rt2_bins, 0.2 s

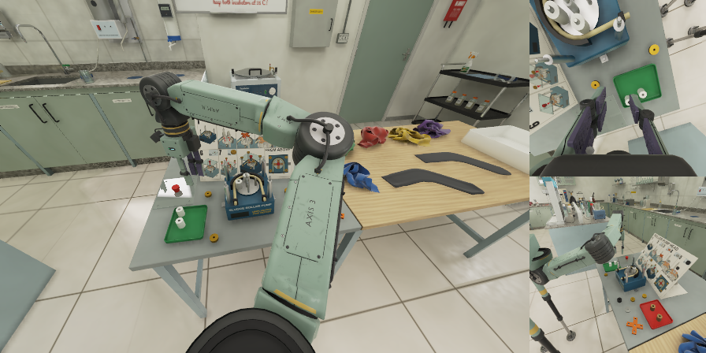R 698 132 955, 0 0 -100, -93 38 0, 38. Base. Camera 240 -15 1311, 75 -13 -65, -18 -98 0

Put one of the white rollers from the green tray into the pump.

0 126 163 109 128 128 125 175 128 128 128
